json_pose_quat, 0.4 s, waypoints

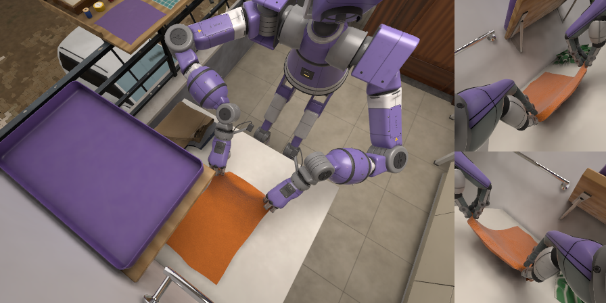R 542 -76 914, 21 9 -97, 94 24 23, 1, tips 17 36 125, 21 53 126, 3 51 126, -13 47 122. L 545 124 914, 20 -11 -97, -92 33 -23, 0, tips 17 -38 125, 23 -52 126, 4 -50 125, -12 -47 122. Base. Camera 761 106 1739, -33 -23 -92, -55 83 -1
{"right": {"position": [0.542, -0.076, 0.914], "rotation": [0.056, 0.606, 0.787, 0.102], "gripper": 0.001, "thumb": [0.017, 0.036, 0.125], "index": [0.021, 0.053, 0.126], "middle": [0.003, 0.051, 0.126], "ring": [-0.013, 0.047, 0.122]}, "left": {"position": [0.545, 0.124, 0.914], "rotation": [0.051, -0.571, 0.813, -0.105], "gripper": 0.000, "thumb": [0.017, -0.038, 0.125], "index": [0.023, -0.052, 0.126], "middle": [0.004, -0.050, 0.125], "ring": [-0.012, -0.047, 0.122]}, "base": [0.000, 0.000, 0.000]}

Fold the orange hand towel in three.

{"right": {"position": [0.495, -0.078, 0.908], "rotation": [0.030, 0.619, 0.782, 0.069], "gripper": 0.000, "thumb": [0.018, 0.058, 0.117], "index": [0.020, 0.041, 0.122], "middle": [0.005, 0.044, 0.123], "ring": [-0.013, 0.048, 0.122]}, "left": {"position": [0.498, 0.122, 0.908], "rotation": [0.028, -0.587, 0.806, -0.070], "thumb": [0.016, -0.057, 0.118], "index": [0.020, -0.040, 0.121], "middle": [0.004, -0.046, 0.123]}}
